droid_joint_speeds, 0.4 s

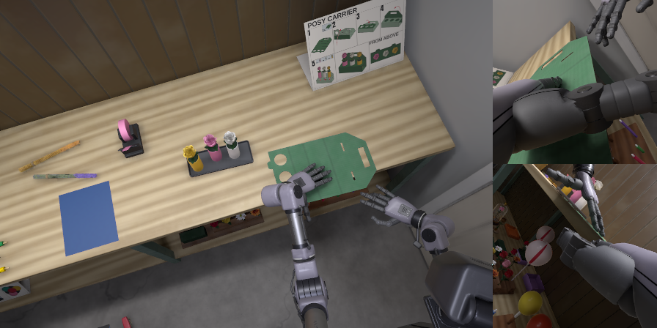R joints -8 6 112 47 -57 -55, 464 -175 724, 37 20 -91, 60 69 40, 44, tips 64 89 68, 30 143 97, 5 153 102, -16 106 121, -45 124 83. L joints 31 -8 77 34 -87 -68, 596 82 769, 13 -12 -98, -27 95 -15, 96, tips 118 1 52, 31 -145 95, 5 -157 98, -20 -145 97, -45 -123 84. Torso joints 375. Base. Camera 244 283 2144, 35 -1 -94, -22 -97 -8

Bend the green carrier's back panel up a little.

[0.25, 0.01, -0.15, 0.00, -0.10, 0.06, 0.54, 0.000, 0.000, 0.000, 0.000, 0.000, 0.000, 0.000, 0.000, 0.000, 0.000, 0.000, 0.000, 0.000, 0.000, 0.000, 0.00, 0.00, 0.00, 0.00, 0.00, 0.00, 0.00, 0.000, 0.000, 0.000, 0.000, 0.000, 0.000, 0.000, 0.000, 0.000, 0.000, 0.000, 0.000, 0.000, 0.000, 0.000, 0.000, 0.000, 0.000, 0.000]
